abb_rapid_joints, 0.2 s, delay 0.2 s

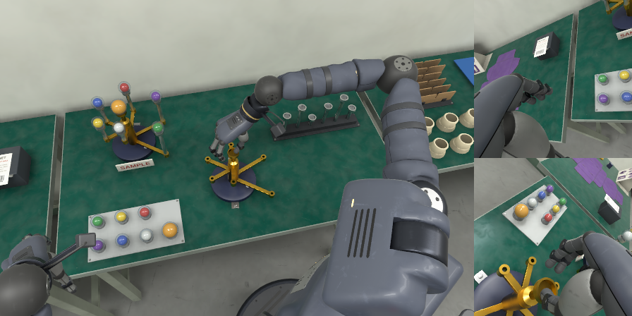R joints 106 49 -105 107 110 -48 -17, 502 -106 189, 0 2 -100, 35 94 2, 29, tips 15 31 121, 24 75 126, 6 76 125, -10 40 65, -21 39 58. L joints 61 73 -25 115 76 -97 31, 473 382 311, 0 0 -100, -100 0 0, 96, tips 15 12 123, 21 -106 124, 4 -106 125, -13 -107 122, -28 -104 102. Torso joints 650. Base. Camera 98 242 1008, 39 -36 -85, -67 -74 1
T_ROB_R: MoveAbsJ [105.9,48.9,-104.7,107.4,110.3,-47.7,-17.4], vmax, fine, tool0;
T_ROB_R: g_MoveTo 29.4;
T_ROB_R: Set_thumb [14.6,31.0,120.9];
T_ROB_R: Set_index [23.6,75.1,125.8];
T_ROB_R: Set_middle [6.5,75.7,125.0];
T_ROB_R: Set_ring [-10.1,40.3,64.9];
T_ROB_R: Set_little [-21.3,39.0,58.3];
T_ROB_L: MoveAbsJ [61.0,73.4,-24.6,115.0,76.4,-96.7,31.0], vmax, fine, tool0;
T_ROB_L: g_MoveTo 96.0;
T_ROB_L: Set_thumb [15.1,12.0,123.1];
T_ROB_L: Set_index [21.1,-105.7,124.2];
T_ROB_L: Set_middle [4.0,-106.2,125.3];
T_ROB_L: Set_ring [-12.5,-106.9,121.5];
T_ROB_L: Set_little [-28.1,-104.4,102.2];
Set_torso [649.5];
Set_base [0.0,0.0,0.0];

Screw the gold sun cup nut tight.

T_ROB_R: MoveAbsJ [105.6,49.5,-105.0,107.6,110.4,-48.1,-18.3], vmax, fine, tool0;
T_ROB_R: g_MoveTo 65.6;
T_ROB_R: Set_thumb [11.9,-4.3,122.9];
T_ROB_R: Set_index [23.7,77.7,125.7];
T_ROB_R: Set_middle [6.6,77.3,124.8];
T_ROB_R: Set_ring [-10.2,40.3,66.1];
T_ROB_R: Set_little [-21.2,39.3,59.4];
T_ROB_L: MoveAbsJ [61.7,72.7,-24.8,115.1,76.1,-97.5,31.4], vmax, fine, tool0;
Set_base [0.2,0.0,0.1];
